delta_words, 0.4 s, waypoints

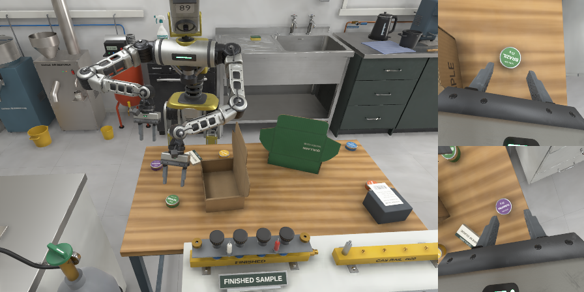R -323 731 1018, -4 93 -36, -99 0 11, 50. L -183 800 802, -10 86 -51, -98 0 20, 65. Base. Camera 883, 0 61 80, 100 -1 0

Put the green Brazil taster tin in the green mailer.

R right 0 L left 4 down 65 near 38 open 19 B500500500
